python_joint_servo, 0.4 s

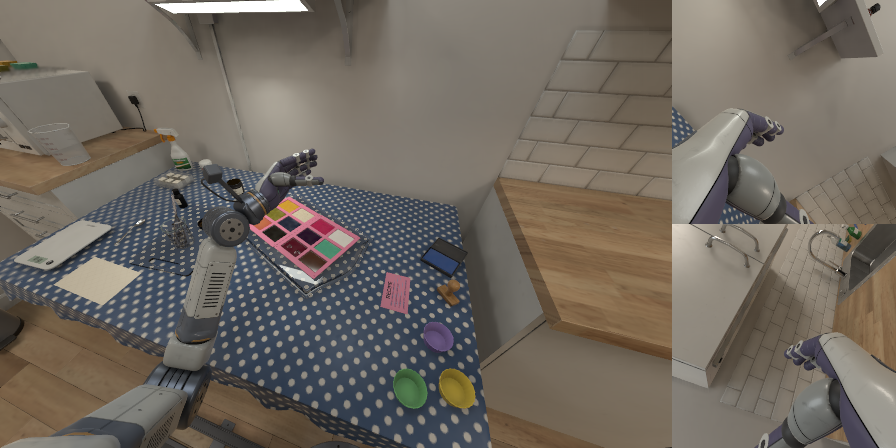R joints 33 59 13 141 6 -100 138, 448 -463 545, 98 -9 17, -7 -99 -12, 96, tips 15 -12 123, 21 106 124, 4 106 125, -13 107 122, -28 104 102. L joints 25 14 -9 116 53 -40 75, 594 77 372, 24 -95 17, -97 -25 -5, 96, tips 15 12 123, 21 -106 124, 4 -106 125, -13 -107 122, -28 -104 102. Torso joints 649. Base. Head 3 41. Camera 134 5 608, 75 4 -66, 5 -100 0
right.servo_j([0.580, 1.029, 0.230, 2.462, 0.111, -1.746, 2.415])
right.gripper.move(0.096)
right.move_thumb(0.015, -0.012, 0.123)
right.move_index(0.021, 0.106, 0.124)
right.move_middle(0.004, 0.106, 0.125)
right.move_ring(-0.013, 0.107, 0.122)
right.move_little(-0.028, 0.104, 0.102)
left.servo_j([0.432, 0.252, -0.149, 2.025, 0.919, -0.695, 1.302])
left.gripper.move(0.096)
left.move_thumb(0.015, 0.012, 0.123)
left.move_index(0.021, -0.106, 0.124)
left.move_middle(0.004, -0.106, 0.125)
left.move_ring(-0.013, -0.107, 0.122)
left.move_little(-0.028, -0.104, 0.102)
torso.move(0.649)
base.move(0.000, 0.000, 0.000)
head.move(0.052, 0.721)

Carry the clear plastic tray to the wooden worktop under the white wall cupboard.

right.servo_j([0.579, 1.029, 0.229, 2.461, 0.109, -1.746, 2.416])
left.servo_j([0.432, 0.251, -0.150, 2.025, 0.916, -0.697, 1.303])
base.move(0.030, 0.117, -0.180)
head.move(0.050, 0.721)
